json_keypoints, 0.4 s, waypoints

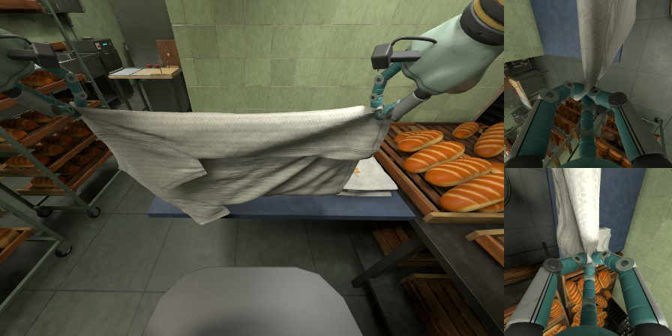R 424 -254 455, 53 0 -85, 75 -47 47, 3, tips 0 -9 147, 11 7 146, -5 6 148. L 427 351 455, 53 0 -85, -75 -47 -46, 1, tips 0 4 147, 13 -8 147, -4 -5 149. Base. Head 0 42. Camera 109 0 590, 74 0 -67, 0 -100 0
{"right": {"points": [360.7, -253.1, 556.5, 415.3, -248.0, 449.1, 432.8, -259.0, 460.0], "thumb": [0.0, -8.7, 146.6], "index": [10.8, 6.9, 146.2], "middle": [-5.0, 5.7, 147.8]}, "left": {"points": [363.8, 351.3, 557.4, 419.2, 345.8, 450.5, 435.1, 355.7, 460.3], "thumb": [0.0, 4.1, 147.4], "index": [13.2, -7.7, 146.7], "middle": [-4.2, -4.7, 149.1]}, "base": [0.0, 0.0, 0.000], "head": [0.000, 0.734]}

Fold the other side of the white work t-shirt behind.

{"right": {"points": [360.7, -252.7, 535.8, 413.1, -246.1, 427.1, 434.9, -259.9, 440.7], "thumb": [0.0, 8.1, 136.6], "index": [-8.9, -5.0, 133.3], "middle": [16.6, -9.2, 130.9]}, "left": {"points": [363.4, 350.9, 536.5, 412.9, 341.8, 426.0, 440.6, 359.0, 443.1], "thumb": [0.0, -15.0, 135.8], "index": [-8.3, 5.0, 132.9], "middle": [21.4, 11.8, 129.2]}, "base": [-0.3, 0.0, 0.000]}
